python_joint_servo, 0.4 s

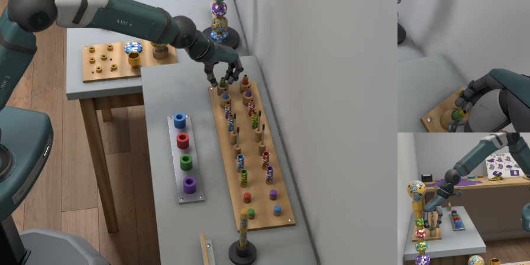R joints -40 28 97 18 0, 525 409 46, 0 0 -100, 77 64 0, 24, tips 15 27 124, 24 66 125, 6 67 125. Torso joints 491. Base. Camera 835 -831 1210, -20 65 -73, 96 27 -2
arm.servo_j([-0.696, 0.493, 1.685, 0.320, 0.003])
arm.gripper.move(0.024)
arm.move_thumb(0.015, 0.027, 0.124)
arm.move_index(0.024, 0.066, 0.125)
arm.move_middle(0.006, 0.067, 0.125)
torso.move(0.491)
base.move(0.000, 0.000, 0.000)

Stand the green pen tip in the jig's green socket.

arm.servo_j([-0.696, 0.491, 1.685, 0.321, 0.003])
arm.gripper.move(0.011)
arm.move_thumb(0.015, 0.035, 0.124)
arm.move_index(0.024, 0.057, 0.126)
arm.move_middle(0.006, 0.061, 0.125)
